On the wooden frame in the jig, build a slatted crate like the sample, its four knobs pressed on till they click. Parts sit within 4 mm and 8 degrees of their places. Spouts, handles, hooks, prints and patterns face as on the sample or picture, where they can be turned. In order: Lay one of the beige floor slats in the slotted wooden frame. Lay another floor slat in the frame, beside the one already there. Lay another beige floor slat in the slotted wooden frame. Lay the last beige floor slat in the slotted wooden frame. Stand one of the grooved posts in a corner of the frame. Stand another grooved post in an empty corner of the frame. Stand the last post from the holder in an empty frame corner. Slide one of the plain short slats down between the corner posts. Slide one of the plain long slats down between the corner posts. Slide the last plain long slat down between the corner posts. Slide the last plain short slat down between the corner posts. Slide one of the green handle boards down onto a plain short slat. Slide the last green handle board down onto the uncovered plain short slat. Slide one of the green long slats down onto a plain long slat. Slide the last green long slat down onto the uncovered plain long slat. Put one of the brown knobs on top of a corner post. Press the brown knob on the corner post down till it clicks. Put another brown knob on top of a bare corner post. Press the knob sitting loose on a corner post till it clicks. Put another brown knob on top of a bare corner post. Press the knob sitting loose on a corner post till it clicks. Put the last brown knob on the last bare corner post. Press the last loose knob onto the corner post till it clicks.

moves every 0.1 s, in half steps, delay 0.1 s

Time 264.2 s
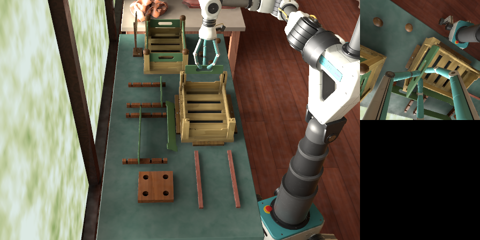C545 R539793634497599486504486401017t500496697i517511699m483511700e626734670

R502500499
hold
hold
hold
R502512499
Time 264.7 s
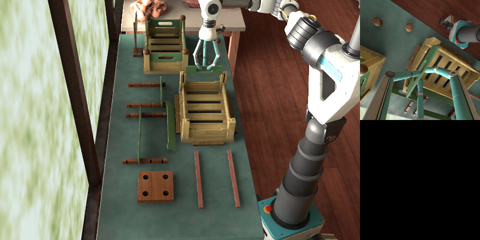C545 R539794634497599486504486401017t500496697i517511699m483511700e626734670

R502526499
R502544499
R501550498e507512498
R501544498
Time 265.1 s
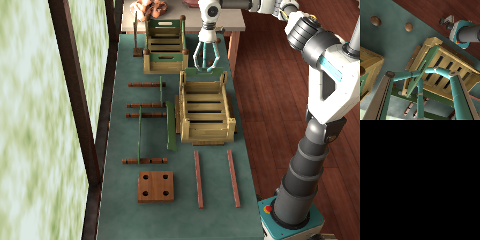C545 R539798634497599486504486401017t500496697i517511699m483511700e626734670

R501532498
hold
hold
hold
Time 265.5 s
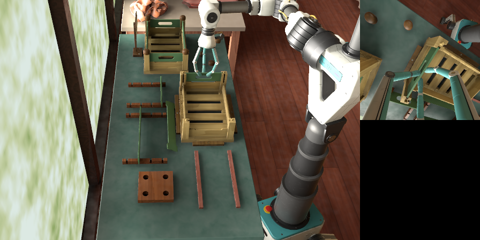C545 R539804634497599486504486401017t500496697i517511699m483511700e627735670

hold
R503498497t500501500i500499500m500499500
R504496495t500499500i500499500m500499500
Ri501501500m499501500
Rt500498500i502501500m498501500
Rt500498500i503502500m497502500
